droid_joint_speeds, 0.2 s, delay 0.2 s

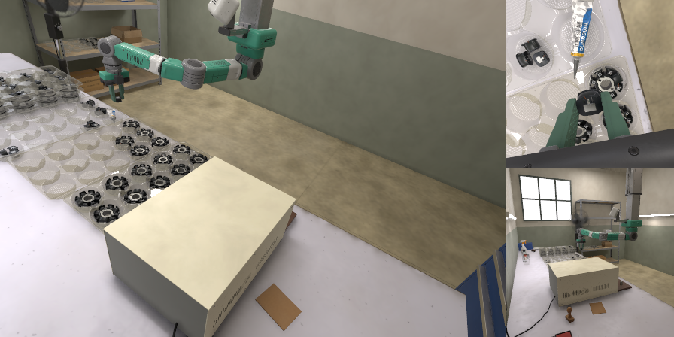R joints 2 90 81 66 -87 -99 30, 514 -350 163, -1 1 -100, -99 14 1, 30. Torso joints 19. Base. Camera 1258 754 760, -73 -35 -59, -53 83 17

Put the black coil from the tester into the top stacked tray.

[0.15, 0.01, 0.01, -0.21, 0.00, 0.00, 0.14, 0.82, 0.000, 0.000, 0.000, 0.00]
